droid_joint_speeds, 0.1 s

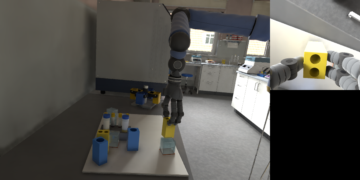R joints 99 25 -114 108 -68 0 66, 696 -55 126, 1 0 -100, -27 96 0, 33, tips 0 -28 176, 15 27 177, -15 27 178. Torso joints 825. Base. Camera 922 786 463, -6 -97 -24, -100 4 7

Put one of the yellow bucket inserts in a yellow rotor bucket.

[0.15, 0.12, 0.08, 0.08, -0.10, 0.13, -0.07, 0.88, 0.000, 0.000, 0.000, 0.000, 0.000, 0.000, 0.000, 0.000, 0.000, 0.003, 0.000, 0.000, 0.00]
